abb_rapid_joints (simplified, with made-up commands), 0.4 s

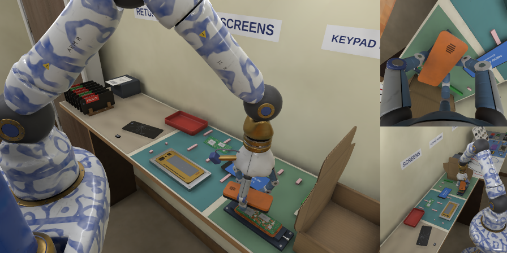R joints 90 38 -6 101 6 41 -63, 22 -476 889, 0 0 -100, 81 -59 0, 48, tips 0 -41 147, 20 19 144, -20 19 144. Torso joints 559. Base. Camera -416 -290 1360, 85 -8 -51, -10 -100 -1
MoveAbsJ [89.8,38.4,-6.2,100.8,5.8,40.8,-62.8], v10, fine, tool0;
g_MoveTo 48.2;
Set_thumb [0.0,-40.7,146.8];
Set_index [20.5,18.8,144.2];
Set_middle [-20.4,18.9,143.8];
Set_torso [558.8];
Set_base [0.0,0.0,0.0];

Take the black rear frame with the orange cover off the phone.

MoveAbsJ [92.1,34.4,0.7,108.0,-0.4,38.1,-82.6], v150, fine, tool0;
g_MoveTo 33.8;
Set_thumb [0.0,-29.7,144.8];
Set_index [22.2,12.2,143.7];
Set_middle [-22.0,12.3,143.8];
